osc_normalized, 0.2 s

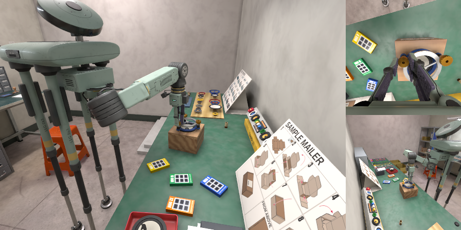R 566 156 157, 0 0 -100, -10 100 0, 24. Base. Camera 947 -542 533, -47 79 -40, 87 50 -2

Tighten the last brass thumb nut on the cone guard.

[0.002, -0.002, -0.001, -0.003, 0.000, -0.454, 1.00, 0.000, 0.000, 0.000]
